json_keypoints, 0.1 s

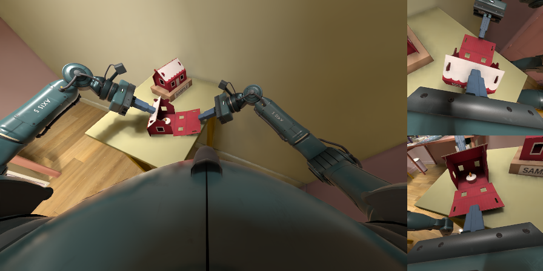R 475 15 35, -5 86 -50, 100 5 0, 0. L 460 199 89, 8 -74 -67, -99 -12 1, 0. Base. Camera 100 1 450, 57 1 -82, 2 -100 0
{"right": {"points": [480.6, -88.7, 95.1, 465.2, 14.3, 34.8, 485.2, 15.4, 34.8]}, "left": {"points": [450.0, 287.9, 169.6, 450.0, 198.3, 89.3, 469.9, 200.7, 89.0]}, "base": [0.0, 0.0, 0.000]}

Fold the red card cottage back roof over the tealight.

{"right": {"points": [479.0, -74.2, 109.4, 463.0, 29.2, 49.7, 483.0, 30.4, 49.7]}, "left": {"points": [450.2, 286.3, 167.2, 450.1, 196.3, 87.2, 469.9, 198.7, 87.0]}, "base": [0.0, -0.1, 0.000]}
